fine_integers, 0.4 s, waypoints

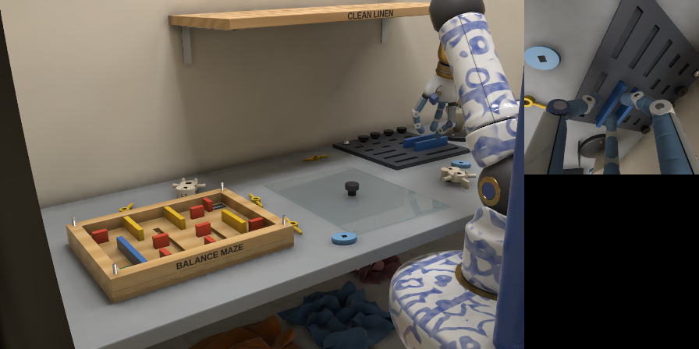R 515 -321 72, 26 0 -97, 96 -4 26, 32, tips 0 -24 146, 21 12 146, -21 12 147. Base. Camera -450 799 433, 81 -50 -32, -54 -84 -3
51526,-32070,7174,21216,20382,2784,3210,0,-2439,14617,2055,1166,14646,-2087,1212,14677,0,0,0

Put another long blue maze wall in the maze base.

51414,-32069,7212,21212,20382,2790,3188,0,-2445,14616,2085,1177,14656,-2014,1154,14586,-16,-3132,-2
